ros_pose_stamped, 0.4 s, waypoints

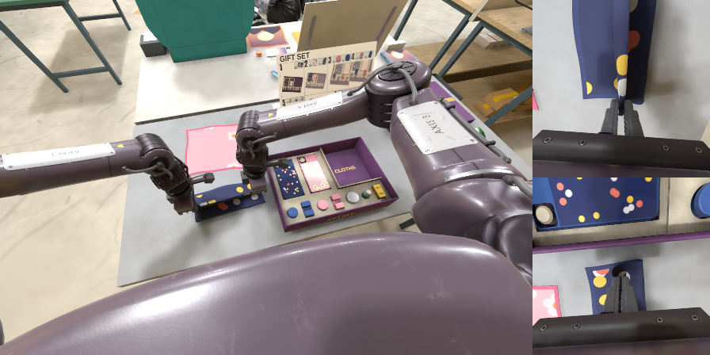R 436 -61 57, 0 0 -100, -100 1 0, 2. L 427 160 51, 0 1 -100, -100 0 0, 8. Base. Head -14 60. Camera 122 -16 692, 48 -12 -87, -24 -97 0
right_pose: {position: {x: 0.4361, y: -0.0615, z: 0.0570}, orientation: {x: 0.705, y: -0.709, z: 0.001, w: 0.000}}
right_gripper: {position: 0.0018}
left_pose: {position: {x: 0.4273, y: 0.1598, z: 0.0513}, orientation: {x: -0.706, y: 0.708, z: 0.004, w: 0.001}}
left_gripper: {position: 0.0082}
base: {forward: 0.0000, left: 0.0000, turn_left: 0.000}
head: {pan: -0.246, tilt: 1.048}

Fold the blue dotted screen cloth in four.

right_pose: {position: {x: 0.4189, y: -0.0615, z: 0.0836}, orientation: {x: 0.705, y: -0.709, z: 0.001, w: 0.001}}
right_gripper: {position: 0.0000}
left_pose: {position: {x: 0.4096, y: 0.1589, z: 0.0716}, orientation: {x: -0.706, y: 0.708, z: 0.005, w: 0.002}}
left_gripper: {position: 0.0048}
base: {forward: 0.0000, left: -0.0001, turn_left: 0.000}
